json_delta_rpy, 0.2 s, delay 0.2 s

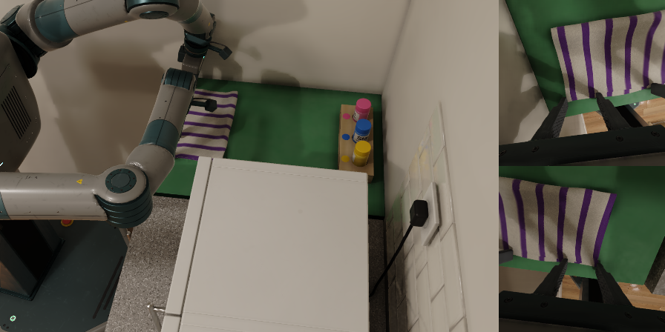R 428 219 917, -17 3 -98, 12 -99 -5, 63. L 405 416 917, -17 -7 -98, 11 -99 5, 63. Base. Camera 872 -596 2091, -15 56 -82, 96 28 1

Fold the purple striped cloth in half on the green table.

{"right": {"position": {"x": 9.4, "y": 0.5, "z": 42.0}, "rotation": {"roll": 0.0, "pitch": -0.3, "yaw": 0.0}, "grip": 0.69}, "left": {"position": {"x": 10.5, "y": -3.8, "z": 41.5}, "grip": 0.69}, "base": {"forward": 0.1, "left": 0.0, "turn_left": 0.0}}
